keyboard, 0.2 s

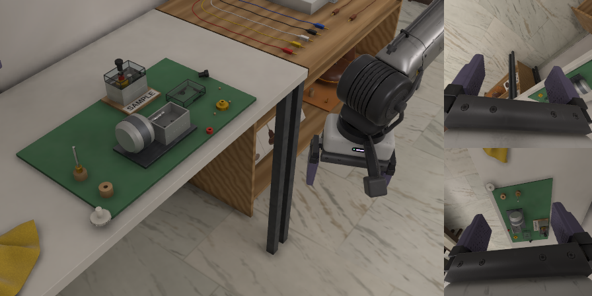R -407 465 750, 0 100 0, -79 0 62, 94. L 184 599 604, -7 100 7, -99 -8 15, 94. Camera 833, -1 67 75, 100 1 0

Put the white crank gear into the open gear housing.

L> a23 f31 w14 i3 q1 j2
